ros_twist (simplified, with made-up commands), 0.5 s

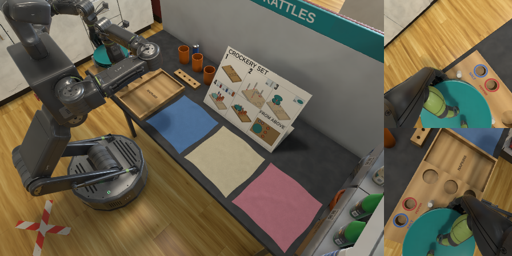R 348 91 915, 14 62 -77, -3 -78 -63, 66, tips 15 6 125, 21 88 125, 3 87 125, -13 89 122, -27 89 109. L 352 200 917, 11 -64 -76, 1 -77 64, 66, tips 15 -6 125, 21 -88 125, 4 -88 125, -13 -88 122, -28 -91 109. Base. Camera -18 -945 1753, 37 44 -82, 77 -64 0

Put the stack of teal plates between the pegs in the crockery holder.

right_twist: {linear: {x: 0.000, y: -0.002, z: -0.024}, angular: {x: 0.00, y: 0.00, z: 0.00}}
right_gripper: {position: 0.065}
right_thumb: {thumb_x: 0.000, thumb_y: 0.000, thumb_z: 0.000}
right_index: {index_x: 0.000, index_y: 0.000, index_z: 0.000}
right_middle: {middle_x: 0.002, middle_y: 0.001, middle_z: 0.000}
right_ring: {ring_x: 0.000, ring_y: 0.000, ring_z: 0.000}
right_little: {little_x: 0.000, little_y: -0.002, little_z: 0.001}
left_twist: {linear: {x: 0.000, y: 0.000, z: -0.024}, angular: {x: 0.00, y: 0.00, z: 0.00}}
left_gripper: {position: 0.066}
left_thumb: {thumb_x: 0.000, thumb_y: 0.000, thumb_z: 0.000}
left_index: {index_x: 0.000, index_y: 0.000, index_z: 0.000}
left_middle: {middle_x: -0.002, middle_y: -0.001, middle_z: 0.000}
left_ring: {ring_x: 0.000, ring_y: -0.002, ring_z: 0.000}
left_little: {little_x: 0.000, little_y: 0.000, little_z: 0.000}
cmd_vel: {linear: {x: 0.000, y: 0.000}, angular: {z: 0.000}}
